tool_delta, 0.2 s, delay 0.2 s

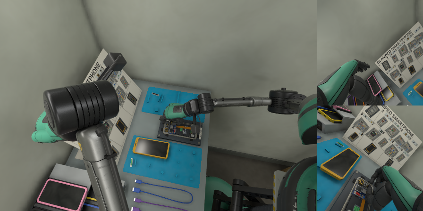R 47 722 373, -9 100 1, -97 -9 23, 1, tips 17 35 107, 18 59 108, 6 43 74, -10 41 66, -21 39 59. L -180 363 161, 0 100 0, 94 0 -35, 96, tips 15 12 123, 21 -106 124, 4 -106 125, -13 -107 122, -28 -104 102. Base. Camera 1617, -1 84 55, 100 1 0

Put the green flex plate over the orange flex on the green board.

R572547509510501496499t500500500i500500500m500500500r500500500l500500500 L500499501500500500500 B500500500
